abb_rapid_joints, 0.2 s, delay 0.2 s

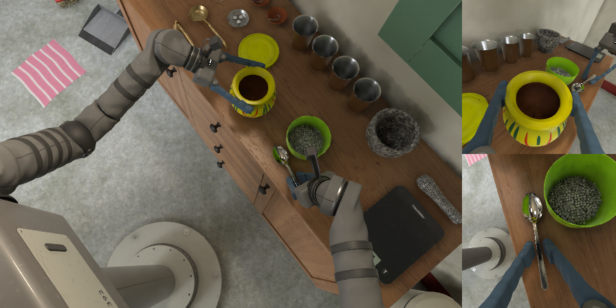R joints 69 38 -87 89 -114 70 -47, 574 -99 817, 9 39 -91, 97 -22 0, 16. L joints 21 17 -2 92 -136 84 -76, 642 157 896, 51 -75 -42, -83 -56 0, 115. Camera 311 -148 1772, 18 22 -96, 76 -65 -1
T_ROB_R: MoveAbsJ [69.4,37.5,-86.7,89.4,-114.2,69.5,-47.4], vmax, fine, tool0;
T_ROB_R: g_MoveTo 16.2;
T_ROB_L: MoveAbsJ [21.3,16.8,-1.6,92.0,-135.9,83.7,-76.1], vmax, fine, tool0;
T_ROB_L: g_MoveTo 114.7;

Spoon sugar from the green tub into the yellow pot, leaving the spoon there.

T_ROB_R: MoveAbsJ [69.3,37.3,-86.9,89.0,-114.1,69.7,-47.6], vmax, fine, tool0;
T_ROB_R: g_MoveTo 2.2;
T_ROB_L: g_MoveTo 107.0;
